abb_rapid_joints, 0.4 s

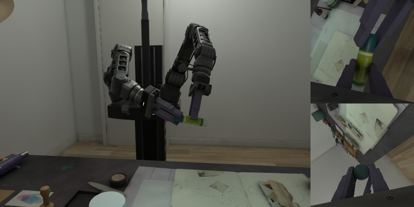R joints -41 68 -38 65 98 54 5, 678 237 176, 28 87 -41, -48 -24 -84, 29. L joints 6 24 -5 89 0 36 -96, 667 292 173, 50 -18 -85, -86 -21 -46, 28. Torso joints 479. Camera 1437 269 378, -97 -14 -19, -14 99 -2
T_ROB_R: MoveAbsJ [-40.8,67.7,-38.3,65.0,97.6,53.9,4.6], vmax, fine, tool0;
T_ROB_R: g_MoveTo 28.6;
T_ROB_L: MoveAbsJ [6.4,24.1,-5.0,88.7,0.4,36.2,-96.5], vmax, fine, tool0;
T_ROB_L: g_MoveTo 27.7;
Set_torso [478.6];

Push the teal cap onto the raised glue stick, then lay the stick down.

T_ROB_R: MoveAbsJ [-41.1,68.5,-37.8,64.2,97.8,53.1,5.0], vmax, fine, tool0;
T_ROB_R: g_MoveTo 0.0;
T_ROB_L: MoveAbsJ [5.5,24.0,-4.6,89.0,0.4,36.2,-95.8], vmax, fine, tool0;
T_ROB_L: g_MoveTo 0.0;
